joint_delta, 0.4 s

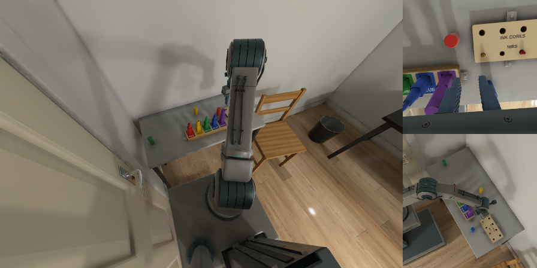R joints 23 44 -6 86 5 51 -35, 577 -265 159, -1 0 -100, 7 -100 0, 26. Torso joints 595. Base. Head -19 55. Camera -8 127 775, 54 -18 -82, -32 -95 0

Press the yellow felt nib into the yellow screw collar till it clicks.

R529600508449505447478500 B500500500
